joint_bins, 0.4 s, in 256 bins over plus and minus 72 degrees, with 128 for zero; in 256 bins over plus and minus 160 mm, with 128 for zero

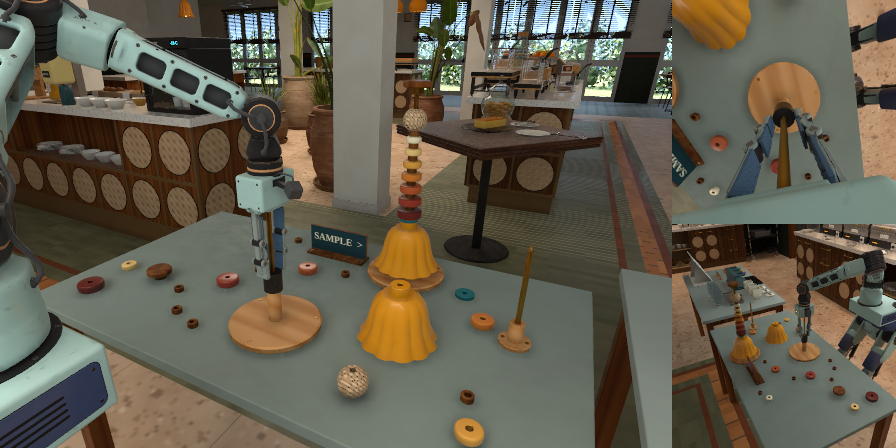R joints -47 58 -71 112 64 63 40, 482 -29 143, 0 0 -100, -100 5 0, 36. Torso joints 332. Base. Camera -106 -493 524, 81 44 -38, 48 -88 0

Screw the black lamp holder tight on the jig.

129 126 130 127 125 127 110 49 128 128 128 128
